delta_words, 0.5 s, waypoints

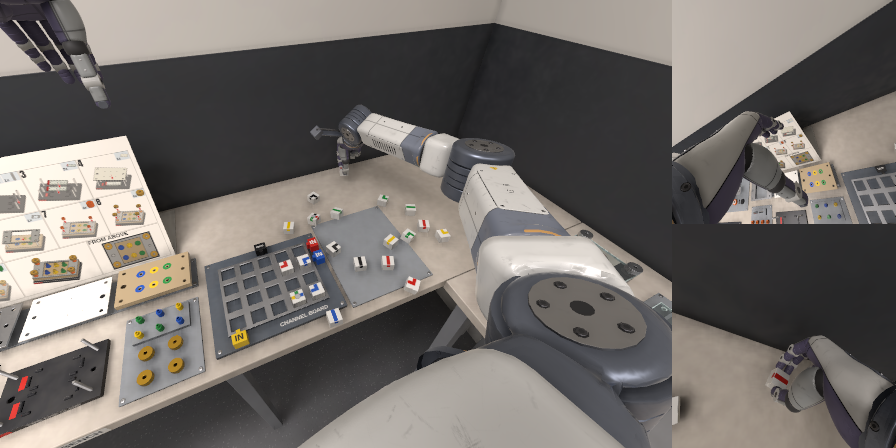R 27 512 758, 0 100 0, -10 0 100, 24, tips 15 27 124, 24 66 125, 6 66 125, -10 40 59, -21 40 54. L -325 135 394, 0 100 0, 61 0 -79, 96, tips 15 12 123, 21 -106 124, 4 -106 125, -13 -107 122, -28 -104 102. Base. Camera 1429, 0 72 70, 100 0 0

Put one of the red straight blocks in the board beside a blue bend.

R left 38 up 23 near 99 ccw 6 close 15t501507499i499497499m500497499r499501499l500501499 L near 1 B500500500
